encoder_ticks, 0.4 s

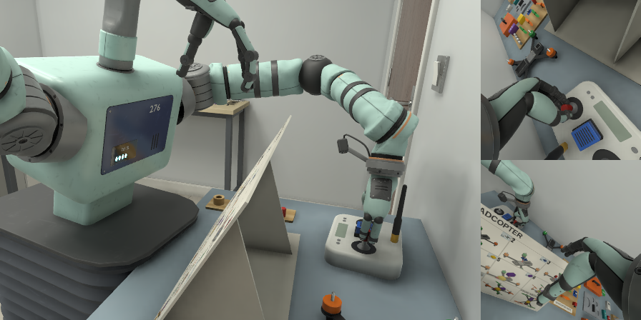R joints 148 74 -78 127 -105 112 -131, 358 -113 357, -8 0 -100, 100 0 -8, 81, tips 13 -10 103, 18 89 104, 3 90 105. L joints 104 51 -91 84 130 -72 -9, 564 110 70, -6 33 -94, -17 93 34, 8, tips 13 -28 104, 20 -48 105, 5 -48 105. Torso joints 165. Base. Camera 592 -529 402, -40 86 -32, 90 43 4
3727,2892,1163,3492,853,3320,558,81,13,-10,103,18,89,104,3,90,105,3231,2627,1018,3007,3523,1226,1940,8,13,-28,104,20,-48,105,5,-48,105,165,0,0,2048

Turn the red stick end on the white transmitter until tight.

3726,2891,1163,3492,853,3319,559,81,13,-10,103,18,89,104,3,90,105,3177,2562,1115,2910,3660,965,1448,0,14,-39,100,18,-41,102,5,-43,103,166,0,0,2048
